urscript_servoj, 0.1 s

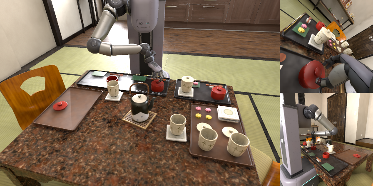R joints 46 31 74 128 4 67 -117, 244 89 417, 0 0 -100, 65 76 0, 38, tips 12 14 105, 20 64 105, 5 65 106, -8 34 55. Torso joints 443. Base. Camera 1207 76 996, -81 -8 -58, -8 100 -3
servoj([0.8014, 0.5351, 1.2906, 2.2331, 0.0671, 1.1749, -2.0377])
rq_move(134)
set_thumb([0.012, 0.014, 0.105])
set_index([0.020, 0.064, 0.105])
set_middle([0.005, 0.065, 0.106])
set_ring([-0.008, 0.034, 0.055])
set_torso([0.443])
set_base([0.000, 0.000, 0.0000])

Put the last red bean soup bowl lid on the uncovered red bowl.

servoj([0.8150, 0.6694, 1.3427, 2.3353, 0.0743, 1.2308, -1.9752])
rq_move(133)
set_ring([-0.008, 0.034, 0.054])
set_base([0.000, 0.000, 0.0006])
